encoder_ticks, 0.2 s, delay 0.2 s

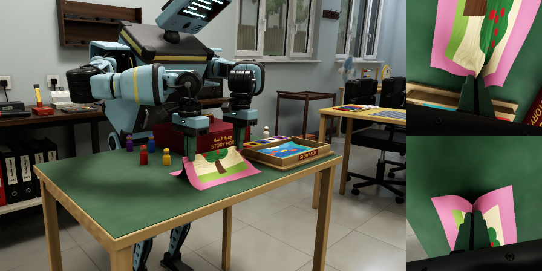R joints 110 42 -80 88 83 -92 -45, 576 -256 71, 0 1 -100, -100 0 0, 3. L joints 117 -4 -89 57 87 -88 -29, 577 -56 72, 0 -1 -100, -100 0 0, 3. Torso joints 359. Base. Camera 1279 -819 343, -73 64 -23, 65 76 1
3303,2526,1139,3044,2989,996,1533,3,3377,2002,1031,2694,3034,1041,1716,3,359,0,0,2048

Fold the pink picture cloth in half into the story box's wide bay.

3405,2489,1163,3031,3043,907,1563,5,3476,2045,1063,2736,3090,974,1717,5,358,0,0,2048
